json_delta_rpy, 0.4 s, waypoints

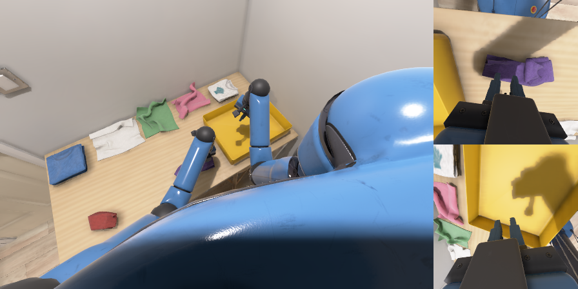R 485 -344 172, 22 13 -97, -84 -48 -26, 20. L 387 -99 70, -2 12 -99, 4 99 12, 24. Base. Camera 87 -27 851, 40 -19 -89, -43 -90 0

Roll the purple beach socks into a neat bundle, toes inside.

{"right": {"position": {"x": -0.1, "y": 0.5, "z": 0.3}}, "left": {"position": {"x": -5.6, "y": -7.8, "z": 7.4}, "rotation": {"roll": -6.7, "pitch": -1.4, "yaw": -5.7}}, "base": {"forward": 0.0, "left": -0.1, "turn_left": 0.0}}
